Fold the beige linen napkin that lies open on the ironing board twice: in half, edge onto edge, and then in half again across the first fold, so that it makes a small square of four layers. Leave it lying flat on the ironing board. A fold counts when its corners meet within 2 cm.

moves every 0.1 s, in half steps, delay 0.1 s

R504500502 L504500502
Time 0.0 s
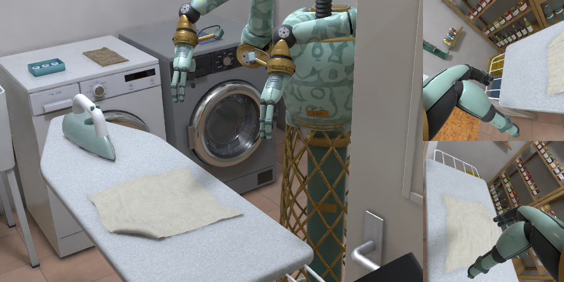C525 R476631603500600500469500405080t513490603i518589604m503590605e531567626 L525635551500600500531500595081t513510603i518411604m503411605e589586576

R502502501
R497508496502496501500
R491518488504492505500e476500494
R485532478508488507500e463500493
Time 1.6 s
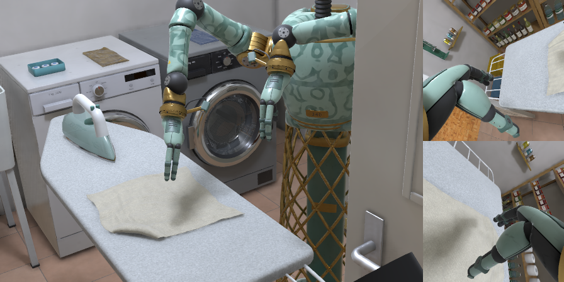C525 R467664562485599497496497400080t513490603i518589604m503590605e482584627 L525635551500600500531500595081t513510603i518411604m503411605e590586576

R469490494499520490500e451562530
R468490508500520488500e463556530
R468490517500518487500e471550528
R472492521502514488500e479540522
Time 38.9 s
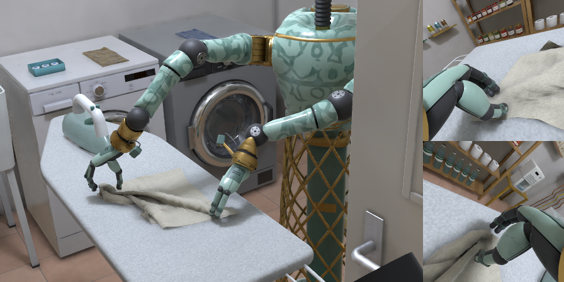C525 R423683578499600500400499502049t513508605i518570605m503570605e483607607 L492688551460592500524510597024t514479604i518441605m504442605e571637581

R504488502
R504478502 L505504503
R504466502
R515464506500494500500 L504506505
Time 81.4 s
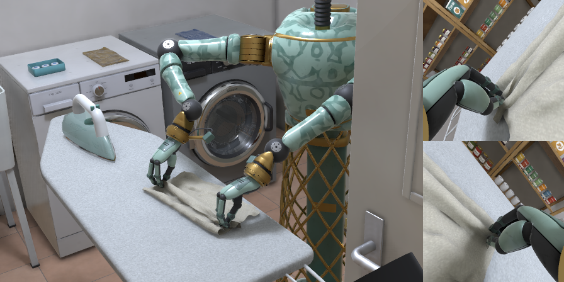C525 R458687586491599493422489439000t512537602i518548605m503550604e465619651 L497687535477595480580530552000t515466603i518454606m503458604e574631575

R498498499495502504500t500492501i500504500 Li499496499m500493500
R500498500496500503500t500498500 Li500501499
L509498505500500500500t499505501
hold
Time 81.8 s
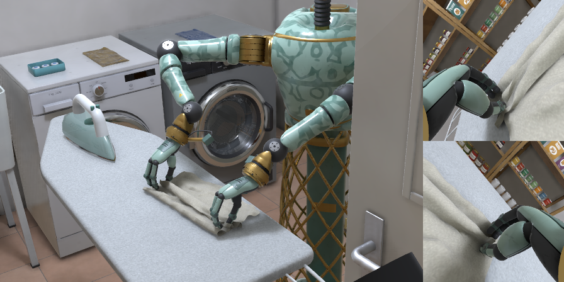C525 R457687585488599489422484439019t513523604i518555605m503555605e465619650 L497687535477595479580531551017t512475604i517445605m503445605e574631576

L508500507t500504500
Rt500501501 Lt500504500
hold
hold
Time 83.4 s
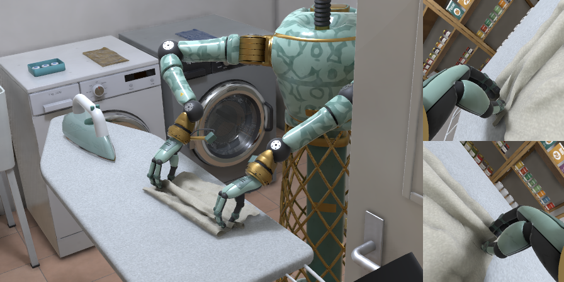C525 R459687587489599490426485435015t513528604i518555605m503555605e466620654 L499687537477595479580531551014t513472603i518446605m503445605e577630573

R518504517503492499500t499494501 L518506512
R519504515503492499500t499493502 L516506513t500509502
R519504515503490499500t500495501i500501500m500499499 L516508513t500510502
R519504515503490499500t501500500i500498500m500498499 L517508511t500512502
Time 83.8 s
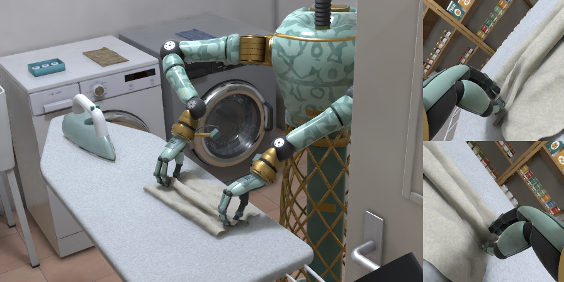C525 R463688590491599490430486430014t512528603i518555605m503555605e466622658 L501687539476595479580531551012t512471603i518446605m503445605e580630570

R518506517501492498500t501504499i500496499m500497499 L517508511t500513502
R518504517501492498500 L517508511t500515503
R519504515503490499500m500498500 L517508514t500516503
R519504515503490499500t500498501 L518508512t501517503
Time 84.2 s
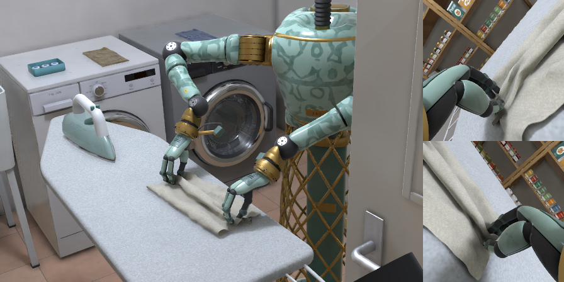C525 R466688593492599490435488425006t513533602i518552604m503552604e468624663 L504687541476595479580531551012t512470603i518446605m503445605e583630569

R519502515503490499500t500495502i500500501 L517510511t501518503
R519504515501492498500t500494503i500501501m500500501 L515510510t501519503
Rt500494502 L511510508t501521503
R507504504500498500500 Lt501522503
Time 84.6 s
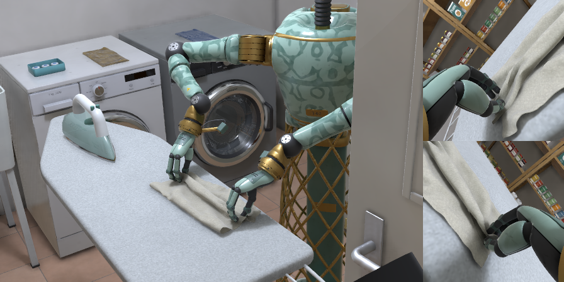C525 R469688595493599491441489420005t513534602i518552605m503552605e469626667 L506687543476595479580531551012t513470603i518446605m503445605e586630567

Rm500499500 L505510503
Lt501523502
Rt500494502 Lt501523502
Re504510502 Lt501524502
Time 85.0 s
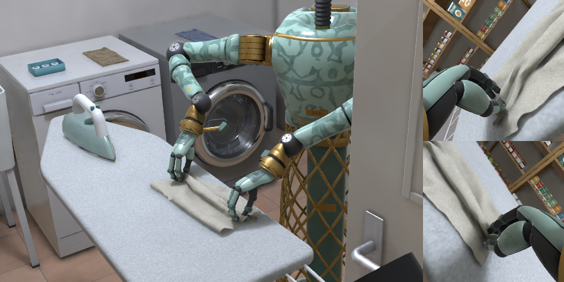C525 R470688596493599491441488420006t513533602i518553605m503552605e470626667 L506687543476595479580531551014t513472604i518446605m503445605e586629567

R504506502503500499500
R502504501507502495500t499489503i500506501m500505501 Lt501524502
R500504500512506491500t499477503i500516501m500516501
R499504497512506491500t500469502i500524500m500521501 Lt501524501
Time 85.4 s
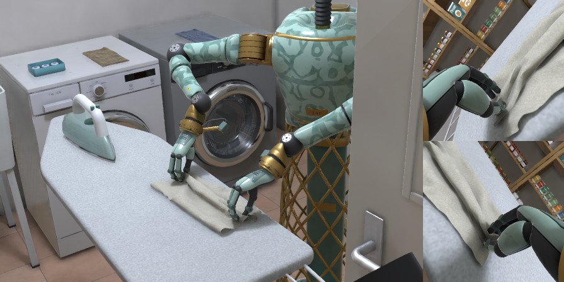C525 R470688596495600493441491420007t513533602i518553605m503552605e470627667 L506687543476595479580531551016t513474604i518446605m503445605e586629567

R499506497508506493500t500468501i500522499m500524500 Lt501524501
R500508500505506496500t500469499i500517499m500520499
R501508503504506497500t501473497i500506499m500516498 Lt500524501
R501508503503508499500t501478496i500501500m500511498
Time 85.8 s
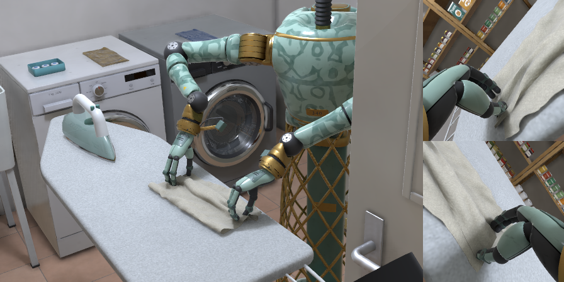C525 R469688595500600499437499422055t512509605i518578605m503575605e468625663 L506687543476595479580531551017t513475604i518446605m503445605e586629567

R499506502500508500500t501485496i500498500m500509499 Lt500524501
R498504499500506500500t500502501m500506500
R498504499500506500500t500510503i499498501m500502501 Lt500523501
R498504499500506500500m500499501
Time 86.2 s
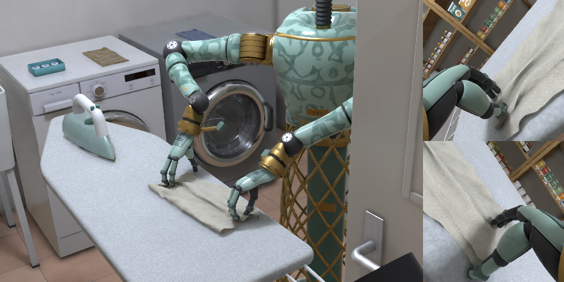C525 R469688595500600500434499425080t513488602i518580605m504586604e467623661 L506687544477595479580531551018t513476604i518446605m503445605e586629567

R498504499503506499500t500507501i499498500m500497501 Lt500522501
R497504501503508499500t500508501i499495500m500497501
R497504501503508499500t500516501i499489500m500493501 Lt500521501
R499504502503508499500t501523500i499484500m500489501
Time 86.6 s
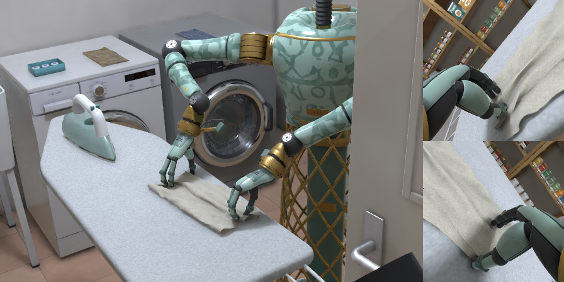C525 R469688594499600499430499428068t513500605i518577605m504584605e467622659 L506687543477595479580531551019t513477604i518446605m503445605e586629567

R499506502t500515500i500489500m499491501 Lt499520501
R499506502500506500500t500508499m500493500
R497506501500508500500t500505498i500494499m500492499 Lt499519502
Rt500503499m500493500
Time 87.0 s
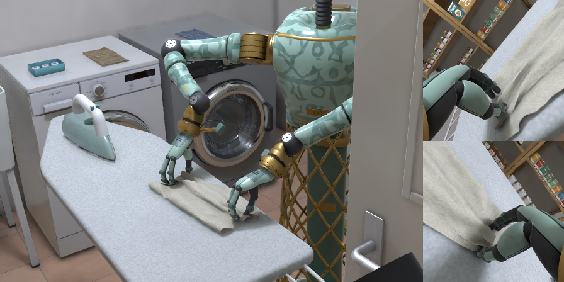C525 R468688594499600500427499431044t513514605i518566606m504576605e466621658 L506687544477595479580531551018t513477604i518446605m503445605e586629567

R500504500t500501499m500494500 Lt500519502
Rm500496500 Lt500518501
Lt500518501
Rt500499500
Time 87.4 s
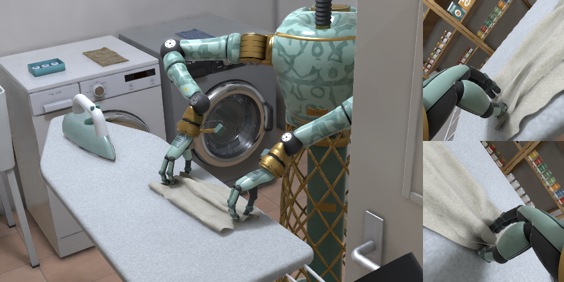C525 R468688594499600499426499433036t513516604i517562605m504569605e466621657 L506687544477595479580531551018t513476604i518446605m503445605e586629567

Lt500522501i500495500m500495500
Rt500499501 L506508501t500533498i500487500m500487500
Ri500500501 L505498503t500535497
L505488503t500535496
L505484503t501527495
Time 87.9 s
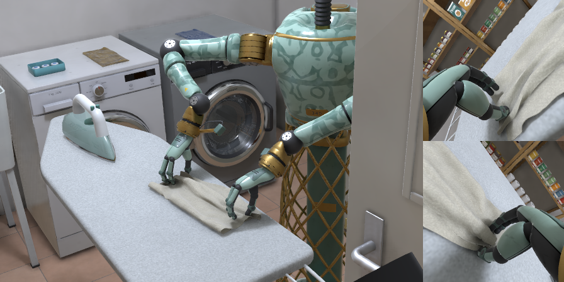C525 R468688594499600500426499433037t513515604i517561605m504568604e466621657 L506686544477595479580531551040t513488605i518436605m503435605e586628567

Ri501500500m500498501 L509486505506496494500t502512497
L511492508515494485500t501488502
L514498508519492483500t500480504
Ri500499500 L516498509519490483500t500481503
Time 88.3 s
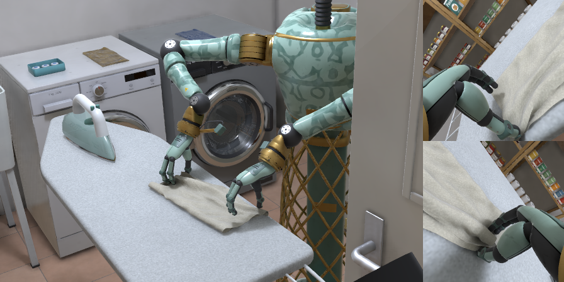C525 R468688594499600500426499433036t513515605i518561605m504567605e466621658 L508683544483597484580523555065t514511602i518433605m503432605e585622567

L515498510518490480500t499487501
L515500510517492482500
L511500508513496489500
L506500506505498496500
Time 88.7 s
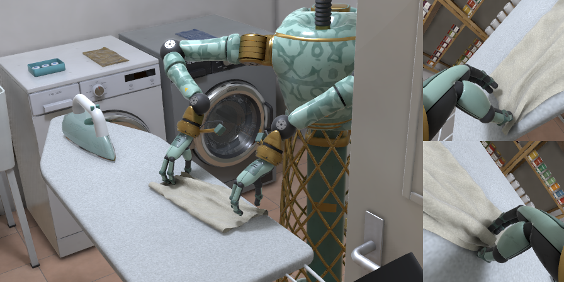C525 R468688594499600500426499433036t513515605i518561605m504567605e466621658 L511683546497600497578504562046t513491605i518433605m503432605e582618568

hold
L504500502
L504498502
R503498504i500501500 L502494501
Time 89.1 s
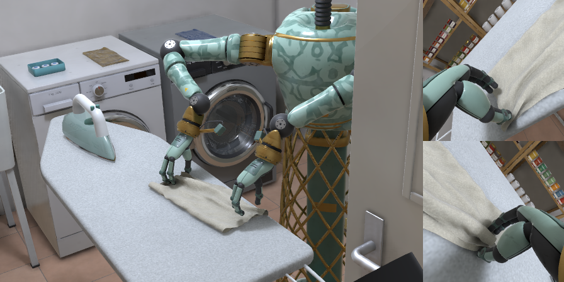C525 R468688594499600500426499433036t513515605i518561605m504567605e466621658 L511683547499600499578501563045t513490605i518433605m503432605e581618569

R504492505t500498500i500504500m499500500 L500490500
R505482503t500496500i500506500m500501500 L497484501
R507476504i500506500 L497482501
R506470506m500501500 L498482499
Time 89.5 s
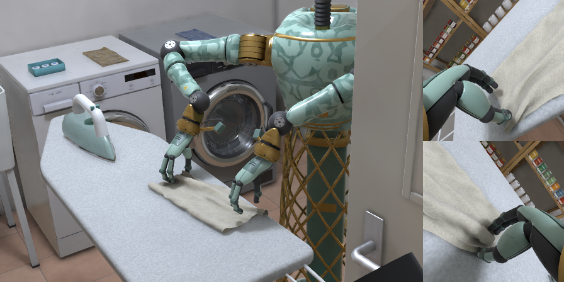C525 R468686594500600500426500433039t513514605i518564605m503567605e467622659 L510681546499600499578501563045t513490605i518433605m503432605e581617569

R507470504 L500482500
R505480503 L502488501
hold
hold
